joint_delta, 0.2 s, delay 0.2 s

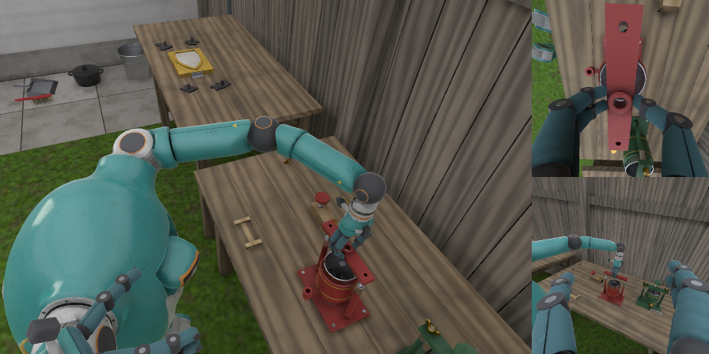R joints 26 76 90 143 -54 83 -63, 186 -253 1336, 77 63 -10, 64 -74 21, 126, tips 0 -75 146, 12 74 147, -12 74 147. L joints 107 33 -81 57 -79 89 67, 585 64 994, -1 0 -100, 94 34 -1, 30, tips 0 24 145, 12 -24 146, -12 -23 147. Torso joints 469. Base. Camera 295 -479 1794, 8 71 -70, 100 -6 5

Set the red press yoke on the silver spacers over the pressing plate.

R499497499502500501500500 L490498496504493487503485t500475489i500521493m500521493 B500500500
